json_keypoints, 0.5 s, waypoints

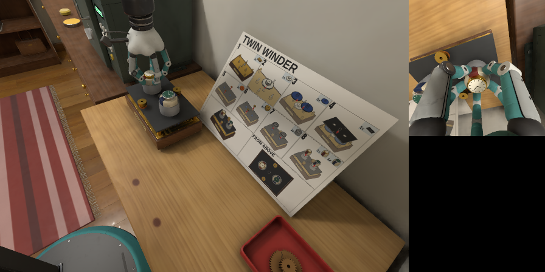R 516 334 130, 0 0 -100, 90 44 0, 43, tips 0 -30 147, 29 -10 146, 17 24 147, -17 23 146, -28 -9 146. Camera 396 -240 505, 33 57 -76, 89 -45 5
{"arm": {"points": [515.3, 333.7, 250.1, 487.2, 319.9, 130.0, 544.1, 347.6, 130.2], "thumb": [0.0, -30.5, 146.8], "index": [29.4, -9.7, 146.4], "middle": [17.5, 24.0, 147.0], "ring": [-16.9, 23.3, 146.4], "little": [-28.0, -8.9, 145.8]}}

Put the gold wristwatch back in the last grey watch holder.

{"arm": {"points": [515.0, 333.0, 249.6, 484.7, 318.1, 129.5, 546.1, 348.0, 129.7], "thumb": [0.0, -33.4, 147.0], "index": [32.1, -10.5, 146.3], "middle": [18.6, 26.7, 147.3], "ring": [-18.9, 25.8, 146.8], "little": [-31.2, -9.9, 146.2]}}
